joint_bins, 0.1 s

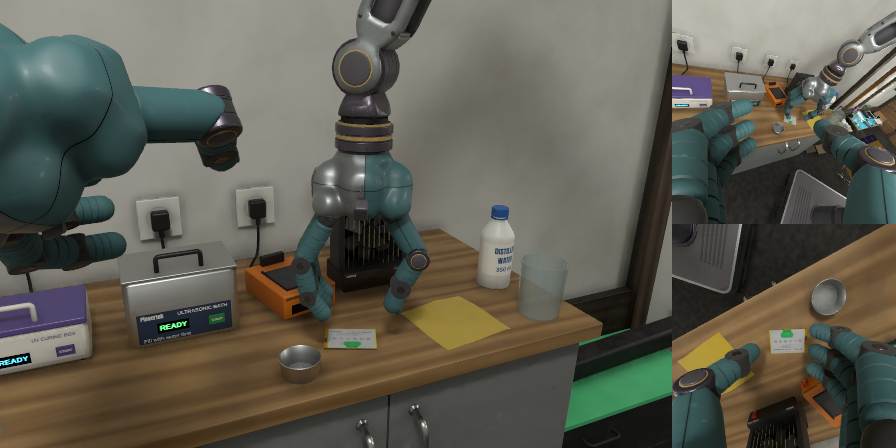R joints -10 49 -22 107 -3 25 -21, 648 -227 889, 1 4 -100, 95 32 2, 81, tips 0 -55 232, 37 53 235, 0 53 235, -37 53 235. L joints 25 38 5 98 50 61 -18, 717 136 1161, 18 -89 -42, -84 -36 40, 99, tips 0 65 232, 37 -62 234, 0 -62 234, -37 -62 234. Torso joints 193. Camera 381 527 1295, 35 -87 -34, -93 -38 0

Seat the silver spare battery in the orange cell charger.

129 130 129 127 128 126 128 102 128 128 128 128 128 128 128 128 128 128 128 128 128 128 128 128 128 128 128 126 128 128 128 128 128 128 128 128 128 128 128 128 128
